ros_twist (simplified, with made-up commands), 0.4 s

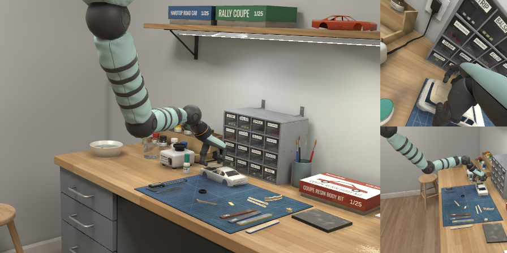R 587 192 45, -1 0 -100, 98 -20 -1, 31, tips 16 15 109, 24 78 110, 5 45 66, -12 42 59, -28 39 53. Base. Camera -735 -1189 581, 64 74 -20, 76 -65 3

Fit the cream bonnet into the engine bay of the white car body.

twist: {linear: {x: 0.000, y: 0.002, z: -0.033}, angular: {x: 0.00, y: 0.00, z: 0.00}}
gripper: {position: 0.016}
thumb: {thumb_x: 0.000, thumb_y: 0.000, thumb_z: 0.000}
index: {index_x: 0.000, index_y: 0.000, index_z: 0.000}
middle: {middle_x: 0.000, middle_y: 0.000, middle_z: 0.000}
ring: {ring_x: 0.000, ring_y: 0.000, ring_z: 0.000}
little: {little_x: 0.000, little_y: 0.000, little_z: 0.000}
cmd_vel: {linear: {x: 0.000, y: 0.000}, angular: {z: 0.000}}
